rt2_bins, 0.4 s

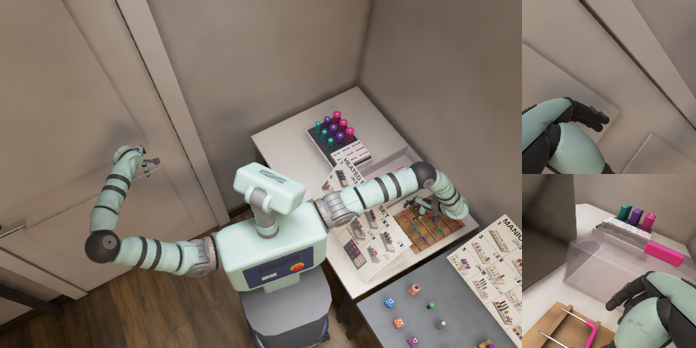R 55 -606 51, -4 43 -90, 99 14 3, 34, tips 13 8 105, 13 71 106, 5 36 62. L 440 330 414, 0 0 -100, -100 0 0, 81, tips 13 10 103, 18 -89 104, 3 -90 105. Base. Camera -431 72 1617, 49 -9 -87, -32 -95 -8

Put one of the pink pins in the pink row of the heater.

0 126 143 107 128 128 128 147 128 128 128 128 128 128 128 128 128 128 128 128 128 128 128 0 128 128 128 128 128 128 128 128 128 128 128 128
